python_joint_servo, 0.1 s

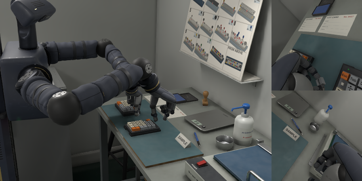R joints 121 75 -109 111 88 -68 25, 506 -344 222, -8 -2 -100, 97 21 -8, 11, tips 15 28 124, 15 66 126, 6 43 74, -10 41 66, -21 39 60. L joints 91 12 -101 94 71 -106 145, 512 46 67, -3 -7 -100, -44 -89 8, 5, tips 15 -33 125, 15 -61 125, 6 -44 73, -10 -40 65, -21 -39 58. Torso joints 579. Base. Camera 143 -1485 793, 21 91 -36, 97 -23 1
right.servo_j([2.115, 1.310, -1.894, 1.938, 1.541, -1.193, 0.431])
right.gripper.move(0.011)
right.move_thumb(0.015, 0.028, 0.124)
right.move_index(0.015, 0.066, 0.126)
right.move_middle(0.006, 0.043, 0.074)
right.move_ring(-0.010, 0.041, 0.066)
right.move_little(-0.021, 0.039, 0.060)
left.servo_j([1.580, 0.206, -1.763, 1.641, 1.242, -1.846, 2.533])
left.gripper.move(0.005)
left.move_thumb(0.015, -0.033, 0.125)
left.move_index(0.015, -0.061, 0.125)
left.move_middle(0.006, -0.044, 0.073)
left.move_ring(-0.010, -0.040, 0.065)
left.move_little(-0.021, -0.039, 0.058)
torso.move(0.579)
base.move(0.000, 0.000, 0.000)

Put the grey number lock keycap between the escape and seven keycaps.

right.servo_j([2.113, 1.311, -1.896, 1.940, 1.538, -1.188, 0.433])
right.move_thumb(0.015, 0.029, 0.124)
right.move_index(0.015, 0.065, 0.125)
right.move_middle(0.006, 0.043, 0.075)
right.move_ring(-0.011, 0.041, 0.066)
right.move_little(-0.021, 0.038, 0.059)
left.servo_j([1.564, 0.073, -1.754, 1.381, 1.375, -1.910, 2.751])
left.gripper.move(0.001)
left.move_thumb(0.015, -0.036, 0.124)
left.move_index(0.015, -0.060, 0.125)
torso.move(0.581)
